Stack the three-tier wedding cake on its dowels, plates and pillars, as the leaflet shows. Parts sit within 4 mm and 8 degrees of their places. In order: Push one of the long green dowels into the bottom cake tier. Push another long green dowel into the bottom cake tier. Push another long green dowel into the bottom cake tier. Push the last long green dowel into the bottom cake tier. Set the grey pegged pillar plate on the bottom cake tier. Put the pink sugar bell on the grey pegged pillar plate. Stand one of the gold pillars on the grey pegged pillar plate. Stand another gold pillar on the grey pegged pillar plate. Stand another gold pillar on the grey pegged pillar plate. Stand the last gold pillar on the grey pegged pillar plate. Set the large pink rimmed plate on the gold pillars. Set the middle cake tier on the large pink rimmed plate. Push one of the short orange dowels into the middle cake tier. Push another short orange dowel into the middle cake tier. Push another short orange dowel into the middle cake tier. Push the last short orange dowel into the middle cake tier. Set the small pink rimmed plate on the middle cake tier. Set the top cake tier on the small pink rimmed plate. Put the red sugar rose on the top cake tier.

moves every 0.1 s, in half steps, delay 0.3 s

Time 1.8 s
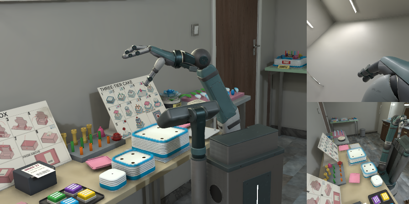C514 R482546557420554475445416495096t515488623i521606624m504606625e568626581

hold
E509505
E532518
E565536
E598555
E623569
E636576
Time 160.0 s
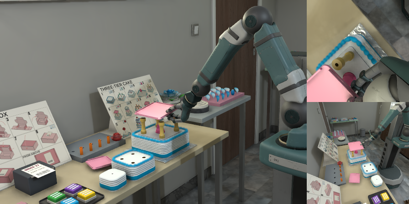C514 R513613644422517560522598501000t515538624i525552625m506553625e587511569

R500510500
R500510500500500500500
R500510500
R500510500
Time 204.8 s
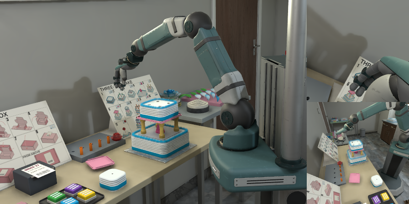C514 R452586667488599508439486578018t516530624i523563625m507564625e535515579

R472602493500496500500
R484606495
R488604497
R488604497
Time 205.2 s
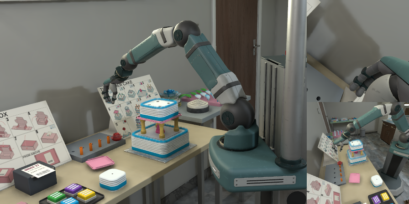C514 R443602666491599510431487571020t515529624i524564625m506564625e528520583

R489598498502498501500
R492576498
R497550498
R498524499
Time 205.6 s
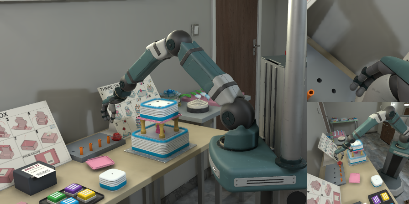C514 R440625665491599509430487570021t515529624i524565625m506565625e521529589

hold
hold
hold
hold
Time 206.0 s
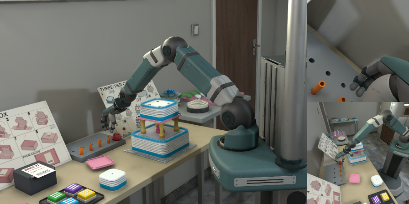C514 R439634665490599510430486570021t515529624i524565625m506565625e517535592

R494520503
R490538506
R491540507
R495532504t500505500i500496500m500495500
R500522500
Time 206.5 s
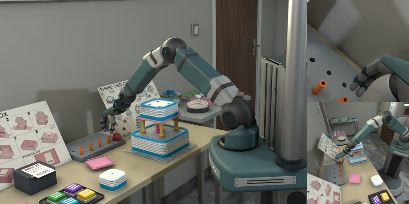C514 R438637665490599510430486570021t515529624i524565625m506565625e517536592

R500512500t500505500i500496500m500495500
Rt500504500i500495500m500494500
Rt500504500m500495500
Rt500504500i500495500m500494500
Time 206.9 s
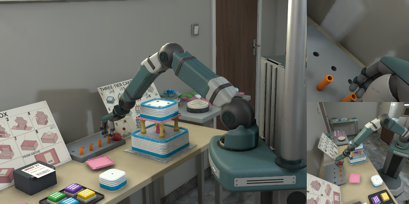C514 R437644666490599510430486570014t515533624i524562625m506561626e514541594

Rt500499500i500495500m500494500
Rt500503499i499499500m500498499
Rt500506498i499499499m500499498
R500498500t500506498
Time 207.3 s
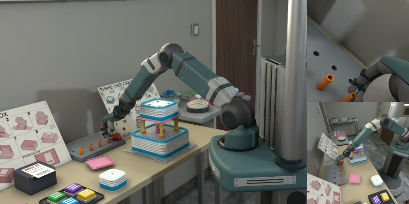C514 R437644666490599510430486570007t515535625i524558626m506555626e514541595

R500480500t500507498i500498499m500498499
R500456500t500505499i500497499m500497499
R501432498
R501414498t501505499
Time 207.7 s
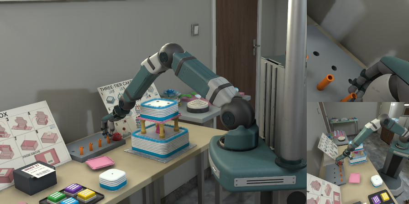C514 R437643666490599510430486570006t515536624i524558625m506555625e514541595

R500402500
R500396500
R500396500
R504398500
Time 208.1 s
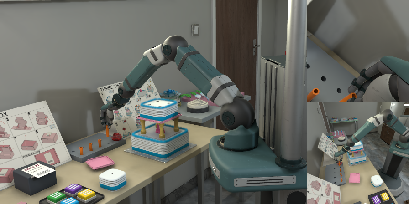C514 R438627666490599510430486570005t515536624i525557625m507555626e518534591

R515400497500502500500
R532404493500504500500
R553416489502506501500t501506499m500496499
R572430489502508504500
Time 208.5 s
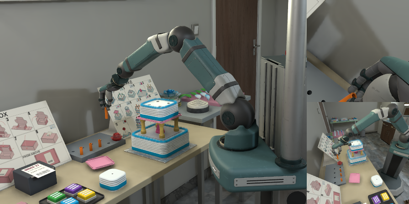C514 R439602666490599510430486570005t515536624i525557625m507555626e525523584

R587452486506510506500t501506498i499497499
R598472483509510505500
R601486483507512504500
R602496484507514504500
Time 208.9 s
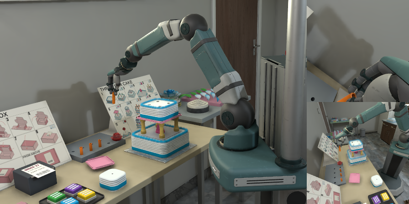C514 R451587664488598513434482573005t516536625i525557625m507555626e534515578

R604500485507514504500
R605500483507514504500
R605500483507516504500
R602502484505516503500
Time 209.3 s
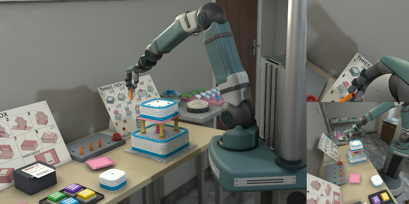C514 R476585660485597521443474578005t516536624i524557625m507555626e551505564

R590504485506514501500
R578506490506512501500
R570508492503512502500
R565510492502512501500
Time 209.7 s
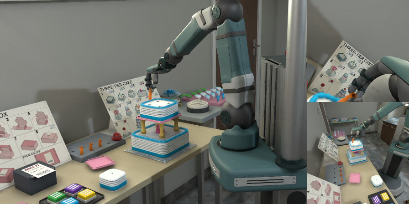C514 R495585656484595527452469582005t516536624i524557625m507555626e559502555

R555510493504510500500
R542510495504508500500
R524506498
hold
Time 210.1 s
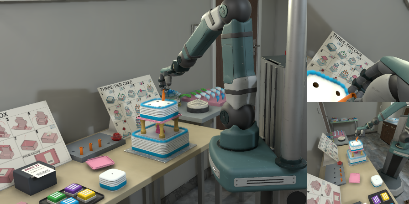C514 R509586654485594531460465585005t516536624i524557625m507555626e564501547

R503500502
R502500501
hold
R500504504498500499500
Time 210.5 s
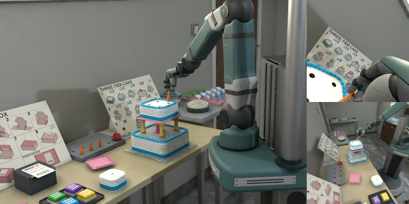C514 R514587653486593533463464585005t516536624i524557625m507555626e565501545

R497510510496502500500
R498512508
R501510503498500499500
R503506495
